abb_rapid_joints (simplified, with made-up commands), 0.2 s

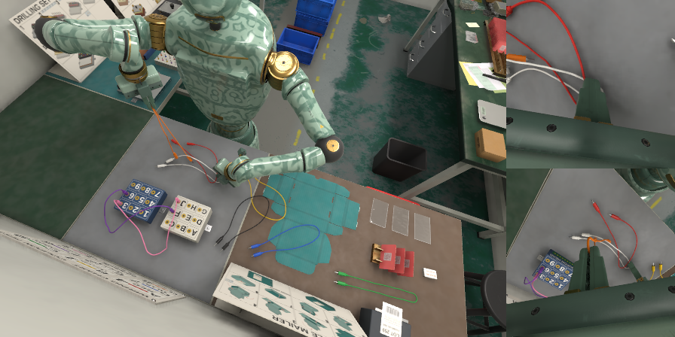R joints 121 35 -78 120 -108 126 -8, 372 -117 272, 0 0 -100, -79 61 0, 2. L joints 81 54 -89 116 -103 69 -156, 417 130 17, -11 -51 -85, 18 83 -52, 0. Torso joints 257. Base. Camera 760 350 875, -44 -11 -89, -36 93 6
T_ROB_R: MoveAbsJ [121.1,34.9,-78.2,120.1,-108.3,126.2,-7.5], v10, fine, tool0;
T_ROB_R: g_MoveTo 1.7;
T_ROB_L: MoveAbsJ [81.3,53.8,-88.8,115.6,-103.4,68.7,-155.9], v10, fine, tool0;
T_ROB_L: g_MoveTo 0.0;
Set_torso [256.5];
Set_base [0.0,0.0,0.0];

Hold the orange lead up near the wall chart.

T_ROB_R: MoveAbsJ [126.2,32.5,-77.9,113.4,-107.4,131.1,-8.6], v300, fine, tool0;
T_ROB_R: g_MoveTo 0.3;
T_ROB_L: MoveAbsJ [81.2,53.7,-89.0,115.5,-103.6,68.7,-155.9], v10, fine, tool0;
